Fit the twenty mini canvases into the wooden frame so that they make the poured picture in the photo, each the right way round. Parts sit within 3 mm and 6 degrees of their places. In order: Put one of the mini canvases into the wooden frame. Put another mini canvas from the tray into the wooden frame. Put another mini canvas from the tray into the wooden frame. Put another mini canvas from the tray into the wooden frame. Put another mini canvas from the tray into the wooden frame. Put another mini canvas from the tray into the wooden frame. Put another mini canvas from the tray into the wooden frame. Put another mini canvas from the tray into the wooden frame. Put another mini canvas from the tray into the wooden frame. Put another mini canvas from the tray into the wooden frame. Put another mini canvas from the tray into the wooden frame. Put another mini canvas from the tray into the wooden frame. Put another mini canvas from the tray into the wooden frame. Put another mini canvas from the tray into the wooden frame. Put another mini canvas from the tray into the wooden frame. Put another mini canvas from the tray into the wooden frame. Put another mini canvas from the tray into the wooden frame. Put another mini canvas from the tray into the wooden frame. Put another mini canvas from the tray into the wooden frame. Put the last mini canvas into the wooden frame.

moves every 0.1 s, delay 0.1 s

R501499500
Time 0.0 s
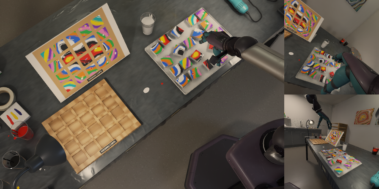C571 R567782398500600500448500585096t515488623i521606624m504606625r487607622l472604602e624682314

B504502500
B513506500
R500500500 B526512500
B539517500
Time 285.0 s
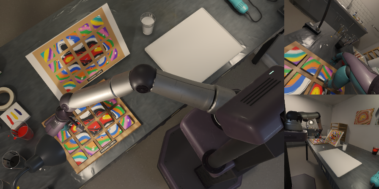C571 R410844327500600500423500436058t515511624i523585626m506585626r490543556l478542551e503744354

R533480514m498501500e517464515
R545482519
R555482523i499500500
R562482526
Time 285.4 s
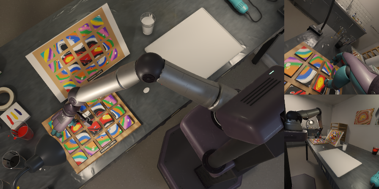C571 R423838332500600500423500437059t515511624i522585626m504586626r490543556l478542551e510731362

R565482528
R566482528
R566482527
R566482527500500499500
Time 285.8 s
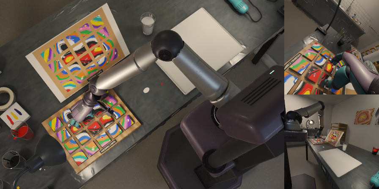C571 R444832342499600500423500437059t515511624i521585626m504586626r490543556l478542551e525718375

R566482527
R566483528
R566483528
R566483528e555476516
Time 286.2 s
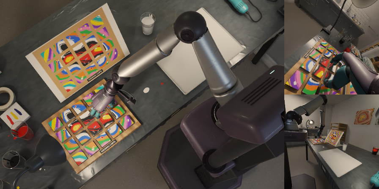C571 R468826353500600500423500437059t515511624i521585626m504586626r490543556l478542551e542709385

R565483528
R563483526
R559485525
R553486522
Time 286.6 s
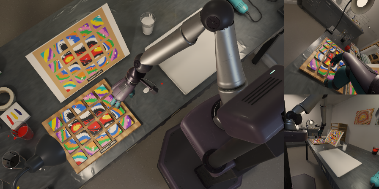C571 R486821361500600500423500437059t515511624i521585626m504586626r490543556l478542551e561702388

R546488519
R538490516
R531492513
R524494510
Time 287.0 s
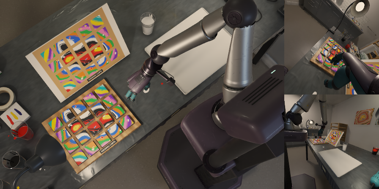C571 R500818368500600500423500437059t515511624i521585626m504586626r490543556l478542551e574698387

R517495506
R511497503
hold
hold
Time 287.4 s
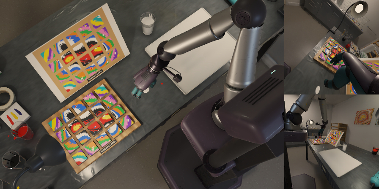C571 R504817369500600500423500437059t515511624i521585626m504586626r490543556l478542551e578696386

hold
hold
hold
hold
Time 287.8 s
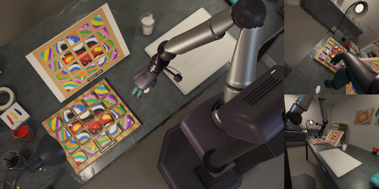C571 R504817370500600500423500437059t515511624i521585626m504586626r490543556l478542551e578696386

hold
hold
hold
hold
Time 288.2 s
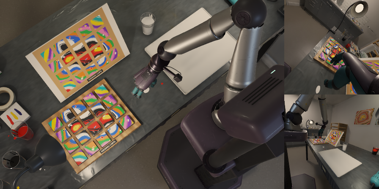C571 R504817370500600500423500437059t515511624i521585626m504586626r490543556l478542551e578696386

done
